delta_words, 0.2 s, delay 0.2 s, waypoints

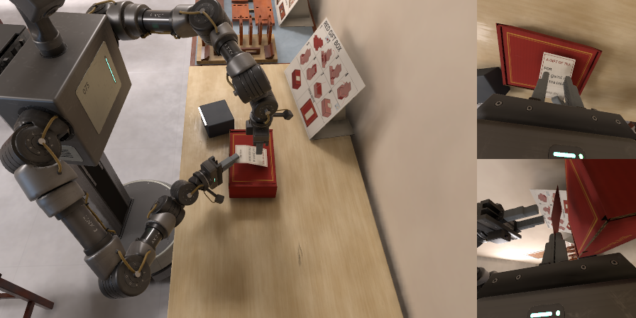R -15 901 641, 76 1 64, -2 100 0, 0. L 64 861 660, 0 100 0, 0 0 -100, 30. Base. Camera 1028, 0 82 58, 100 0 0

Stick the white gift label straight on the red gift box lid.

R right 3 down 23 away 3 tipleft 8 close 1 L right 20 down 43 away 3 cw 1 B500500500
